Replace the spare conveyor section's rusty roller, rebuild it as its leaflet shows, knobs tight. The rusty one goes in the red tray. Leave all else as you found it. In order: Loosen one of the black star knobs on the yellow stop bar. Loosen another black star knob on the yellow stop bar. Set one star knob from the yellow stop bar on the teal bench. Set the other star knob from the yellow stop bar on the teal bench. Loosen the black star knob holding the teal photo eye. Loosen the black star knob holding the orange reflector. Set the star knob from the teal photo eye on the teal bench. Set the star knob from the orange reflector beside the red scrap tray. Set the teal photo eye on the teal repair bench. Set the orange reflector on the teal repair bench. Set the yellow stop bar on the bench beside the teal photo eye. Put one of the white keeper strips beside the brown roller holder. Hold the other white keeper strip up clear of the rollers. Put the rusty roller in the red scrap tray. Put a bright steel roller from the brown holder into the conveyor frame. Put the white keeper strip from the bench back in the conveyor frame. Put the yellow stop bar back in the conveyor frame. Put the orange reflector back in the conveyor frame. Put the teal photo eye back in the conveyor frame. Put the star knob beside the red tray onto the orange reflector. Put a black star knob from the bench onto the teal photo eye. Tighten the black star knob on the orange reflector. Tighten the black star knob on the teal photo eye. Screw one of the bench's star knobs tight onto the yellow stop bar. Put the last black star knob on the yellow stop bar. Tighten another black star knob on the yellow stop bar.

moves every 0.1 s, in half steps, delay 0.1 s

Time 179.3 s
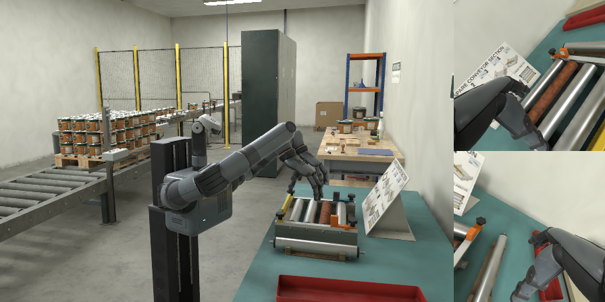C511 R567603575500600499581500442096t517487622i529606624m506607625r482607621e486576528 L596618675500600500419500559096t517513622i529394623m506393625r482393621e525622742

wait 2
Lr501511501
Lr504542495
Lr505562468
Lr503550450
Lr501522458
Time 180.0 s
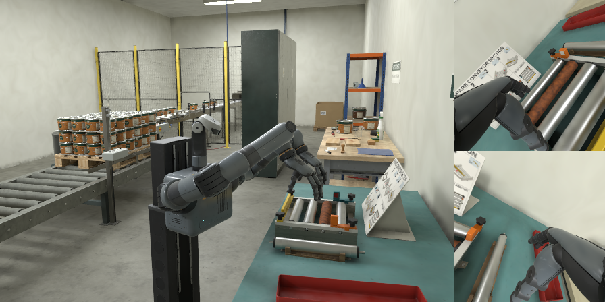C511 R567603575500600500581500442096t517487622i529606624m506607625r482607621e486576528 L596618675500600500419500559096t517513622i529394623m506393625r487457590e525622742

Lr500504480
Lr500501493
Lr500499495
hold
Rr501490501
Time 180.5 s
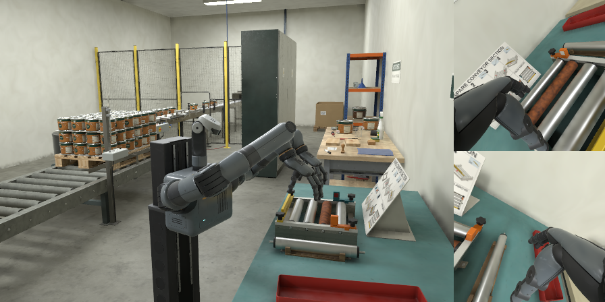C511 R567603575500600500581500442096t517487622i529606624m506607625r482607621e486576528 L596618675500600500419500559096t517513622i529394623m506393625r487460568e525622742

Rr504458495
Rr505437468
Rr503450449
Rr501479455
hold
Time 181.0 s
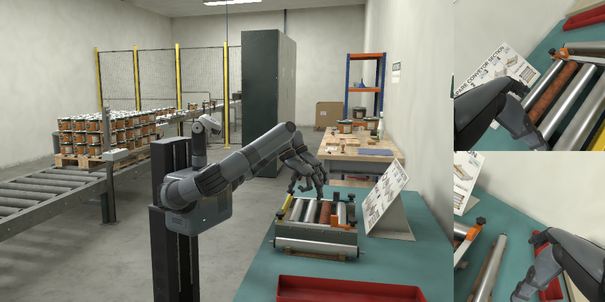C511 R567603575500600500581500442096t517487622i529606624m506607625r487540574e486576528 L596618675500600500419500559096t517513622i529394623m506393625r487459567e525622742

Rr500500492
hold
R500498500r500500499 L500498500
R500492500e500492500 L500492500e500492500
R500482500e500482500 L500482500e500482500
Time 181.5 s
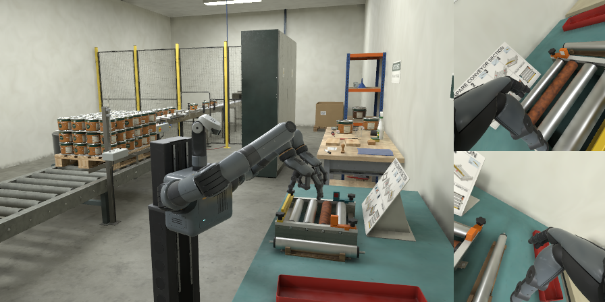C511 R567602575500600500581500442096t517487622i529606624m506607625r487540567e486575528 L596617675500600500419500559096t517513622i529394623m506393625r487459567e525621742

R498474500e500474500 L500474500e500474500
R498468500e500466500 L498466500e500466500
R500460500e500460500 L498460500e500460500
R500452500e500456502 L500454500e502456500
R500448500e500456502 L500450500e506456498
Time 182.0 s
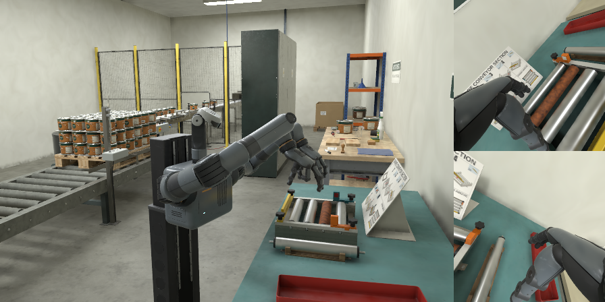C511 R567592575500600500581500442096t517487622i529606624m506607625r487540567e486566528 L596607675500600500419500559096t517513622i529394623m506393625r487459567e525612742

R500452500e500456502 L500450500e504456498
R500458500e500458500 L500456500e500458500
R498460500e500460500 L500460500e498458500
R500458500e500460500 L500460498e500460500
R500460500e500460500 L498460498e500460500
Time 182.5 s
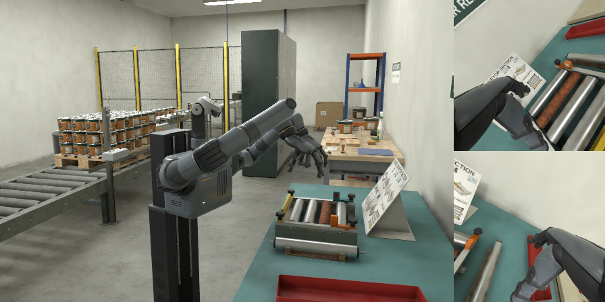C511 R567580575500600500581500442096t517487622i529606624m506607625r487540567e486555529 L596595675500600500419500559096t517513622i529394623m506393625r487459567e526600742

R500460500e500460500 L500460500e500460500
R498460500e500460500 L500460500e500460500
R500460500e500460500 L500460500e500460500
R500462500e500460500 L498462500e498462500
R500460500e500460500 L500460500e500460500
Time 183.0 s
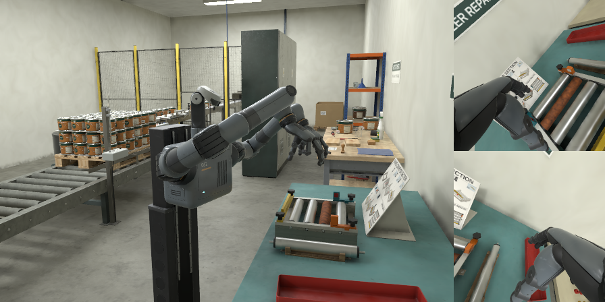C511 R567570575500600500581500442096t517487622i529606624m506607625r487540567e486544529 L596585675500600500419500559096t517513622i529394623m506393625r487459567e526590742

R500458500e500460500 L500458500e500460500
R500458500e500460500 L500458500e500460500
R498462498e500460498 L500460500e498460500
R498458500e500458498 L500458500e498458500
R500456500e500454500 L498456500e498456500
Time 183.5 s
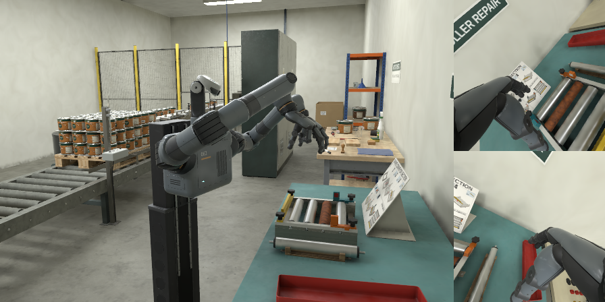C511 R567560575500600499581500442096t517487622i529606624m506607625r487540567e486535528 L596575675500600500419500559096t517513622i529394623m506393625r487459567e526581742

R500456500e500454500 L498456500e500456500
R500456500e500456500 L500456500e500456500
R500454500e500456500 L500454500e502454500
R500456500e500456500 L500456500e500456500
R500456500e500456500 L500456500e500456500
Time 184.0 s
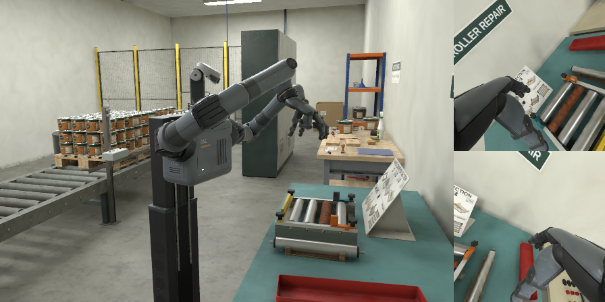C511 R567546575500600500581500442096t517487622i529606624m506607625r487540567e486521529 L596561675500600500419500559096t517513622i529394623m506393625r487459567e526567742

R498456500e500456500 L500456500e500456500
R498456500e500456500 L500454500e500456500
R500456500e500456500 L500456500e500456500
R500456498e500456500 L498456498e500456500
R500458500e500458500 L498460498e498458500
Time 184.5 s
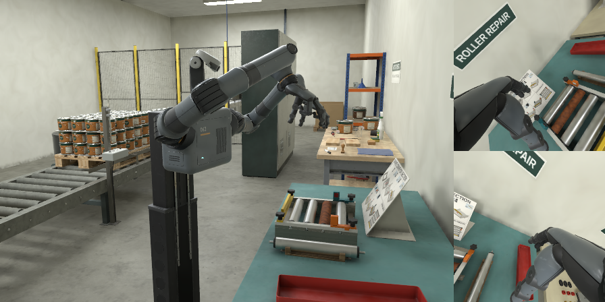C511 R567535575500600499581500442096t517487622i529606624m506607625r487540567e486509528 L596550675500600500419500559096t517513622i529394623m506393625r487459567e526555742

R500464500e500460498 L500464500e496460500
R500474500e500466498 L500474500e494466502
R500482500e500476498 L500482500e496476500
R500490500 L500490500e500490500
hold
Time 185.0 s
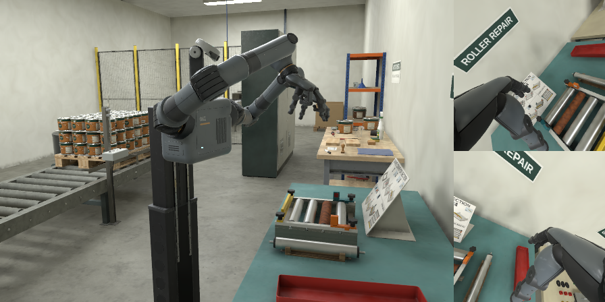C511 R567528575500600499581500442096t517487622i529606624m506607625r487540567e486502528 L596543675500600500419500559096t517513622i529394623m506393625r487459567e525548742

hold
hold
hold
hold
B500500504
B500500510
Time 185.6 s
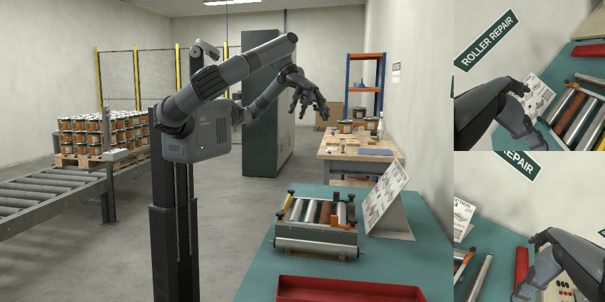C511 R567528575500600500581500442096t517487622i529606624m506607625r487540567e486501528 L596543675500600500419500559096t517513622i529394623m506393625r487459567e525547742

B500500519
B500500526
L498500504 B500500533
B500500540
B500500546
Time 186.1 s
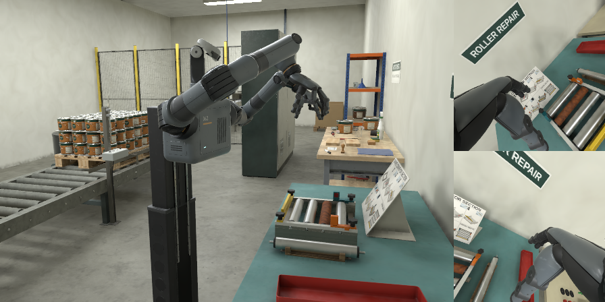C511 R572528584500600500586500449096t517487622i529606624m506607625r487540567e493501530 L592543687500600500414500552096t517513622i529394623m506393625r487459567e517547746

R500500502 L500498502 B500500552
B500500557
B500500563
R498498502 L498500502 B500500568
R498498502 B500500573
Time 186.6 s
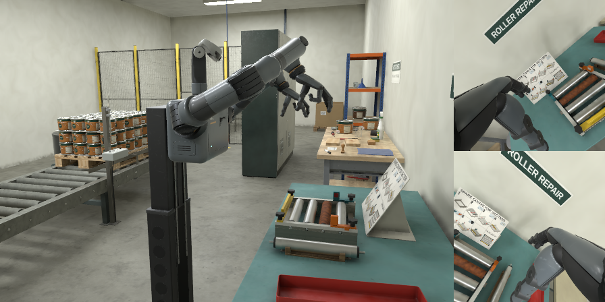C511 R581528610500600500595500468096t517487622i529606624m506607625r487540567e514501540 L579543714500600500406499533096t517513622i529394623m506393625r487459567e495547756

B500500576
B500500579
B500500582
B500500585
B500500586
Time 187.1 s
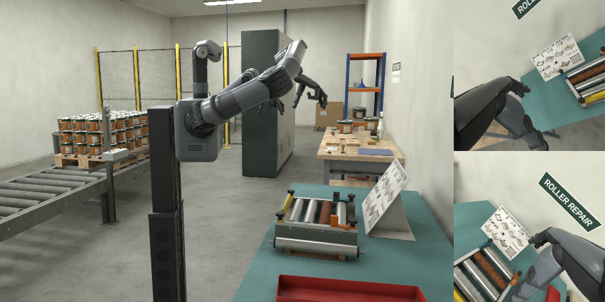C511 R584528646500600500600500497096t517487622i529606624m506607625r487540567e539501560 L551543745500600500400500504096t517513622i529394623m506393625r487459567e459548761

B500500586
B500500586
R498500500 L498498500 B500500586
B500500584
B500500582
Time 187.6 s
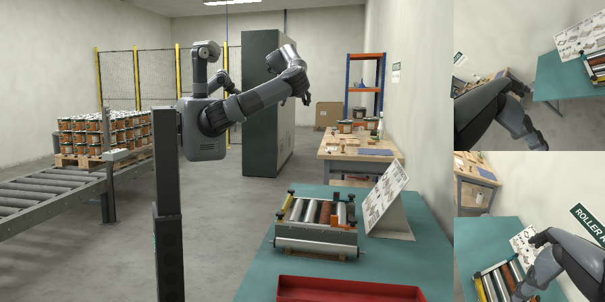C511 R573528689500600500595500531096t517487622i529606624m506607625r487540567e562501596 L508543771500600500405500470096t517513622i529394623m506393625r487459567e413548753

L500500498 B500500579
B500500577
B500500572
B500500568
B500500563
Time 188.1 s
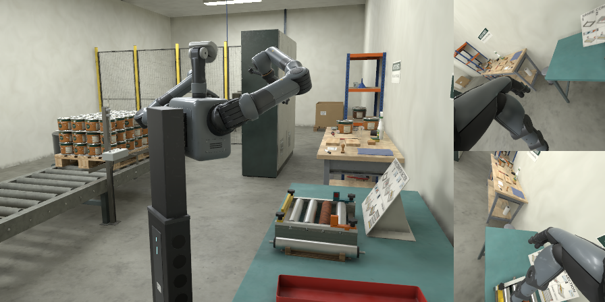C511 R556528716500600500584500554096t517487622i529606624m506607625r487540567e569501620 L473543779500600500415500447096t517513622i529394623m506393625r487459567e388548740

R502500498 B500500558
B500500552
B500500545
R502498498 B500500538
L504500500 B500500532
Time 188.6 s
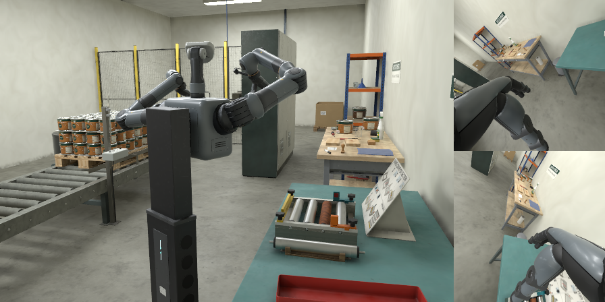C511 R538528734501600500572500570096t517487622i529606624m506607625r487540567e570501644 L445543780500600500428500431096t517513622i529394623m506393625r487459567e368548723

R502500498 B500500525
R502500498 B500500518
R504500498 L504498498 B500500510
B502500504
B511500500
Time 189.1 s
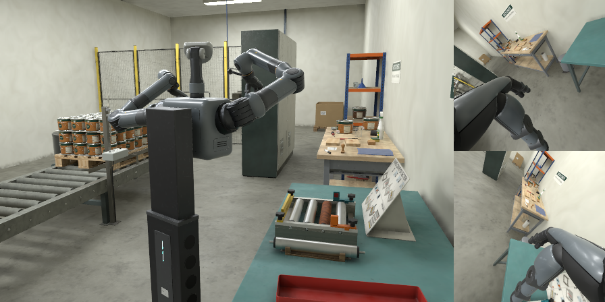C511 R531528739501600500567500575096t517487622i529606624m506607625r487540567e569501653 L435543778500600500433500426096t517513622i529394623m506393625r487459567e361547715

B526500500
B541500500
B550500500
L510506516 B552500500
R506504506 B547500500
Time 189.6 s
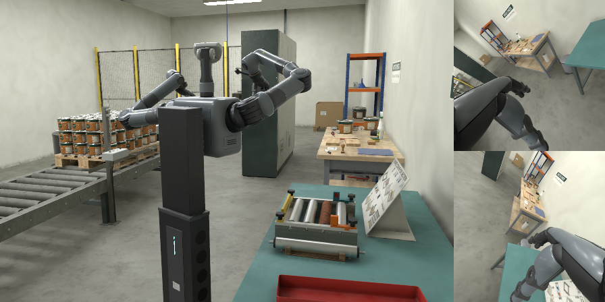C511 R546528756500600500567500575096t517487622i529606624m506607625r487540567e583501669 L449543795500600500433499426096t517513622i529394623m506393625r487459567e375547731

B536500500
B520500500
B506500498
B500500492
B499500482
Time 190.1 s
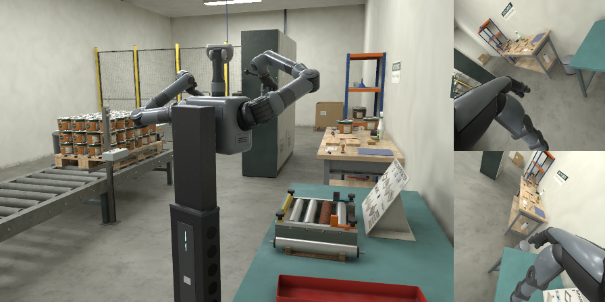C511 R553528763500600500567500574096t517487622i529606623m506607625r487540567e590501676 L456543802499600499433499426096t517513622i529394623m506393625r487459567e382547739

B500500470
L512502508 B500500460
R512504504 B500500452
L506500498 B500500445
B500500438
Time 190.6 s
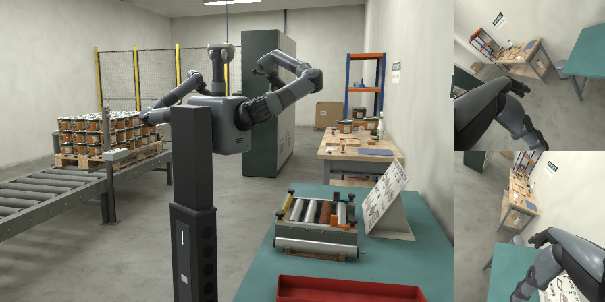C511 R568528750500600499577500563096t517487622i529606623m506607625r487540567e591501659 L479543804500600500422499437096t517513622i529394623m506393625r487459567e395547753

B500500432
L500498498 B500500427
B500500423
R506502500 B500500419
B500500417
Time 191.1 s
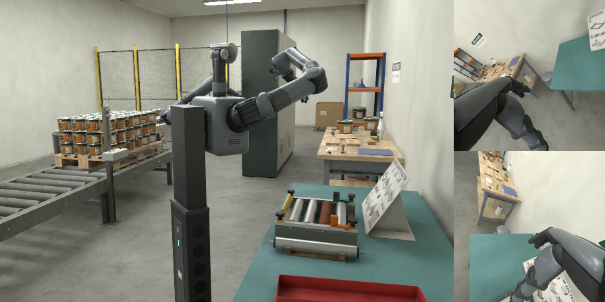C511 R587528726500600500590500543096t517487622i529606623m506607625r487540567e588501635 L513543800500600500409500458096t517513622i529394623m506393625r487459567e417547769

B500500417
B500500418
B500500420
B500500423
B500500428
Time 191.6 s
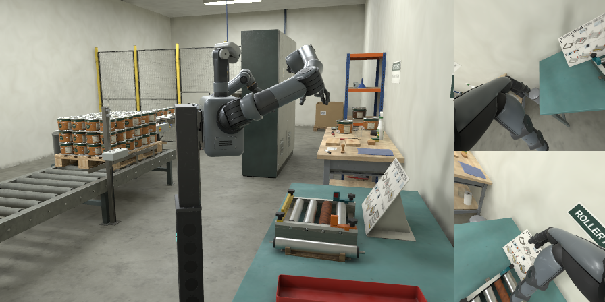C511 R602528687500600500599500511096t517487622i529606623m506607625r487540567e572501597 L556543780500600500401500490096t517513622i529394623m506393625r487459567e459547783

B500500433
B500500439
R498498500 B500500447
R498498502 B500500455
L498500502 B500500464
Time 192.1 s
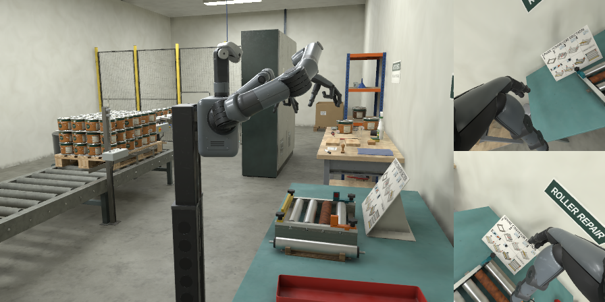C511 R605528661500600500600500491096t517487622i529606623m506607625r487540567e559501581 L579543762499600500400499510096t517513622i529394623m506393625r487459567e482547785

R498500504 L498500504 B500500474
L498500504 B500500484
R498500504 L496500504 B500500493
hold
hold
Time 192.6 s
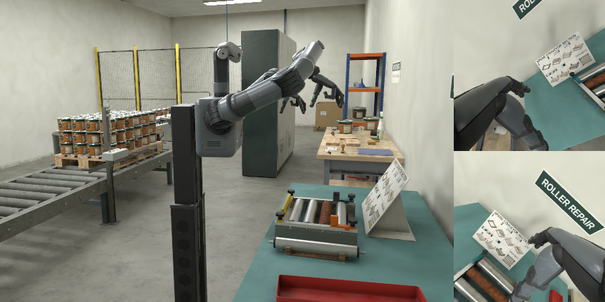C511 R604528653500600500599500484096t517487622i529606623m506607625r487540567e552501575 L586543755500600500401500517096t517513622i529394623m506393625r487459567e493547784

L500500500
hold
hold
hold
L504506498500502500500
L510514494500504500500
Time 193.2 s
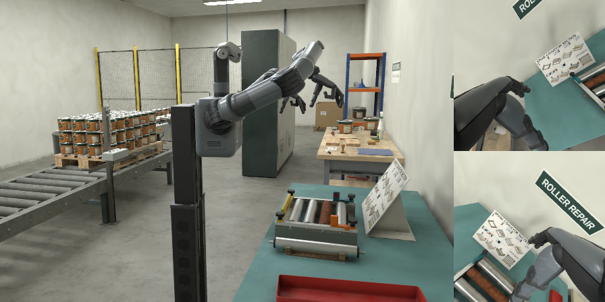C511 R604528653500600500599500484096t517487622i529606623m506607625r487540567e552501575 L586543755500600500402500518096t517513622i529394623m506393625r487459567e493547784

L520526485500508500500e512506500
L527538479500510502500e514510502
L533550471500514502500e516510502
L537560465500516500500e520514499
L539568457500520500500e522516499
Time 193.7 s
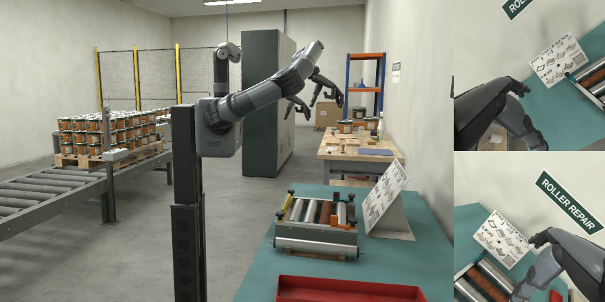C511 R604528653500600500599500484096t517487622i529606623m506607625r487540567e552501575 L593555749498600500404498528096t517513622i529394623m506393625r487459567e497549784

L537578451500522500500e526518497
L534586445500524500500e526516497
L530590437500526498500e524516497
L522594431500528498500e522516497
L514594428500528498500e524518495
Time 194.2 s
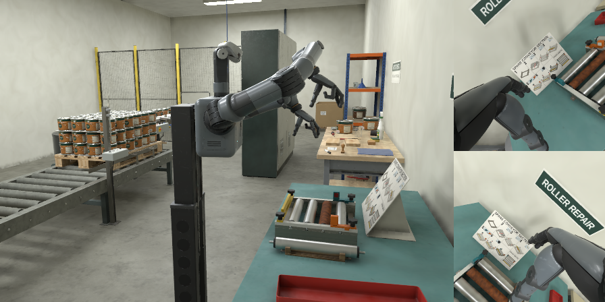C511 R604528653500600499599500484096t517487622i529606623m506607625r487540567e552501575 L601575736498600501412497547096t517513622i529394623m506393625r487459567e503552784

L506594428500528498500e524516495
L500590428498528498500e522516495
L492584432498528498500
L486578436498526496500
L480570443498524498500
